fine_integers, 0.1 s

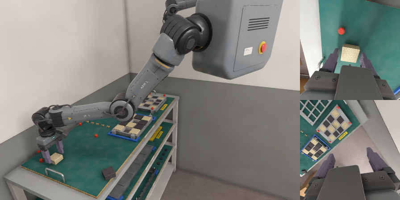R 560 -173 399, 0 0 -100, 0 -100 0, 94. L 421 666 43, 0 0 -100, 50 -87 0, 63. Base. Camera -454 726 656, 74 -53 -41, -59 -81 -3
55969,-17313,39917,-31412,-5,3,9400,42096,66578,4269,30344,8125,-30,6317,0,0,0

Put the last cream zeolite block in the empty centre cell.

55985,-17295,39907,-31412,-5,4,9400,42091,66573,4362,30344,8126,-30,4117,0,-3,-4
